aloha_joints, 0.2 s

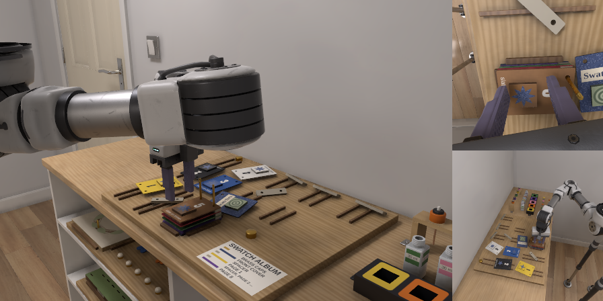R joints 66 97 -91 138 -86 84 -28, 562 18 87, 0 0 -100, 98 18 0, 46. Torso joints 644. Base. Camera 127 -674 448, 60 73 -32, 77 -64 -2
[1.149, 1.685, -1.595, 2.411, -1.509, 1.472, -0.497, 0.42, 0.644, 0.000, 0.000, 0.000]

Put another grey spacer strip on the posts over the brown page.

[0.980, 1.668, -1.623, 2.356, -1.537, 1.468, -0.773, 0.42, 0.644, 0.000, 0.000, 0.000]
